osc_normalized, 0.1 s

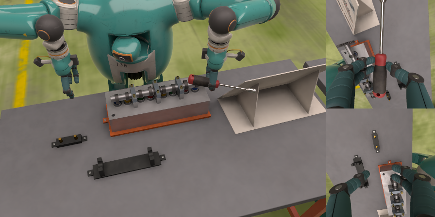R 377 -204 287, 0 0 -100, -100 1 0, 49, tips 0 -33 145, 12 33 146, -12 33 146. L 432 255 307, 0 0 -100, 97 -25 0, 21, tips 0 18 144, 12 -19 146, -12 -20 145. Base. Camera 1065 27 991, -62 7 -78, 12 99 -1

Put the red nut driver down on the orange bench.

[0.000, 0.000, 0.000, 0.000, 0.000, 0.000, 0.22, 0.000, 0.000, 0.000, 0.000, 0.000, 0.000, 0.000, 0.000, 0.000, 0.000, 0.000, 0.000, 0.000, 0.000, 0.000, 0.90, 0.000, 0.000, 0.000, 0.000, 0.000, 0.000, 0.000, 0.000, 0.000, 0.020, -0.053, -0.034]
